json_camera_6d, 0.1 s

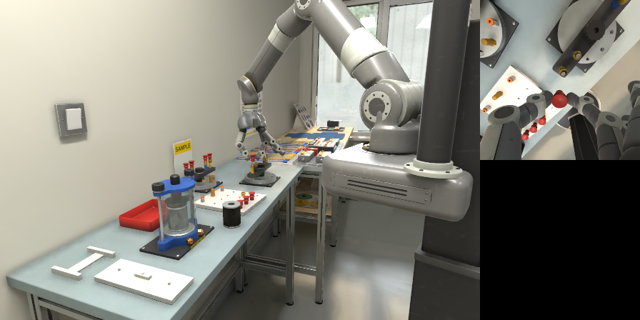R 53 -21 1241, 5 97 23, 97 -10 21, 19, tips 0 -23 176, 30 111 167, 0 19 178, -30 116 165. Base. Camera 1257, -3 -97 -22
{"arm": {"position": [0.053, -0.021, 1.241], "rotation": [-0.222, -0.209, 0.952, 0.974, -0.099, 0.206], "gripper": 0.019, "thumb": [0.000, -0.023, 0.176], "index": [0.030, 0.111, 0.167], "middle": [0.000, 0.019, 0.178], "ring": [-0.030, 0.116, 0.165]}, "base": [0.000, 0.000, 0.000]}

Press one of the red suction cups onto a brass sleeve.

{"arm": {"position": [0.051, -0.028, 1.267], "rotation": [-0.225, -0.212, 0.951, 0.973, -0.097, 0.209], "gripper": 0.004, "thumb": [0.000, -0.020, 0.175], "index": [0.030, 0.111, 0.167], "middle": [0.000, 0.014, 0.176], "ring": [-0.030, 0.117, 0.164]}, "base": [0.000, 0.000, 0.000]}
